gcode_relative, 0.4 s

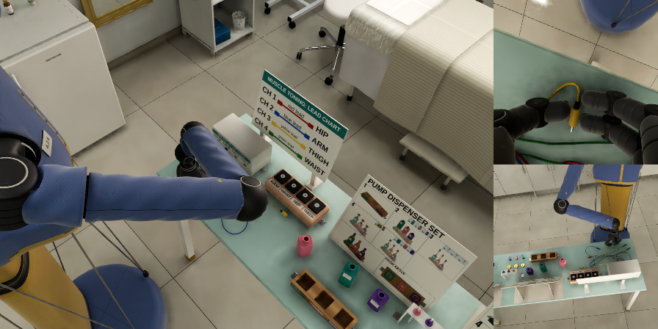R 538 68 834, 3 1 -100, -59 80 -1, 11, tips 0 -17 158, 15 16 159, -15 16 159. Base. Camera 344 -920 2337, 24 55 -80, 92 -39 0

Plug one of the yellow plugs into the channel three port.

G91 G1 X4.4 Y3.0 Z-7.4 A0.0 B0.0 C0.0 S12.8
M100 (index) 0.0 0.3 0.9
M100 (middle) 0.0 1.1 1.0
